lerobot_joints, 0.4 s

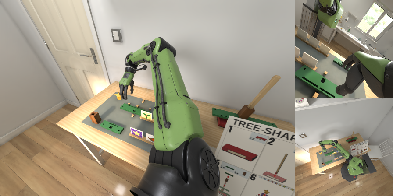R joints -47 128 58 94 51, 443 -448 137, -3 13 -99, -10 99 14, 62, tips 15 8 124, 24 85 126, 6 85 126, -10 40 66. Torso joints 525. Base. Head -60 39. Camera 92 -75 511, 39 -68 -63, -87 -49 0
{"j1.pos": -47.2, "j2.pos": 128.0, "j3.pos": 58.2, "j4.pos": 94.4, "j5.pos": 51.0, "grip.pos": 64, "thumb_x.pos": 15.0, "thumb_y.pos": 8.4, "thumb_z.pos": 124.4, "index_x.pos": 23.9, "index_y.pos": 84.9, "index_z.pos": 125.6, "middle_x.pos": 6.3, "middle_y.pos": 85.2, "middle_z.pos": 125.6, "ring_x.pos": -9.9, "ring_y.pos": 40.3, "ring_z.pos": 65.9, "t1.pos": 524.5, "forward.pos": 0.0, "left.pos": 0.0, "turn_left.pos": 0.0, "pan.pos": -60.3, "tilt.pos": 38.8}

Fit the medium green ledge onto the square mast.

{"j1.pos": -50.0, "j2.pos": 128.3, "j3.pos": 58.9, "j4.pos": 91.8, "j5.pos": 49.9, "grip.pos": 65, "thumb_x.pos": 15.1, "thumb_y.pos": 8.1, "thumb_z.pos": 124.4, "index_x.pos": 23.8, "index_y.pos": 85.1, "index_z.pos": 125.6, "middle_x.pos": 6.3, "middle_y.pos": 84.7, "middle_z.pos": 125.8, "ring_x.pos": -9.9, "ring_y.pos": 40.4, "ring_z.pos": 65.5, "t1.pos": 524.5, "forward.pos": 0.1, "left.pos": 0.0, "turn_left.pos": -0.1, "pan.pos": -60.2, "tilt.pos": 38.8}
